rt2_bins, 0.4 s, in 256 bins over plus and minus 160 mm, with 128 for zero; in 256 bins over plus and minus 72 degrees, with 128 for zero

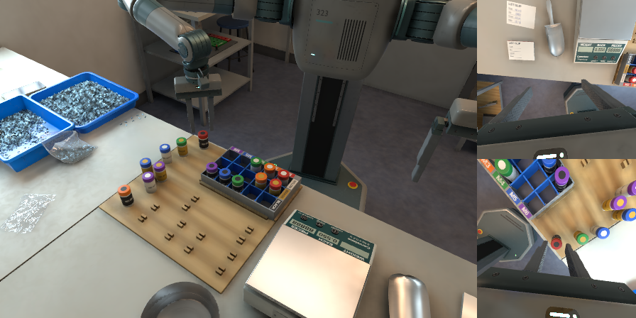R 442 -329 90, 0 0 -100, 51 -86 0, 46. L 608 309 237, 0 0 -100, 0 -100 0, 128. Base. Camera 1166 76 689, -69 -27 -67, -36 93 0

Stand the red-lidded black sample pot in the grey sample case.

0 128 129 115 128 128 128 164 128 128 128 128 128 128 0 128 128 128
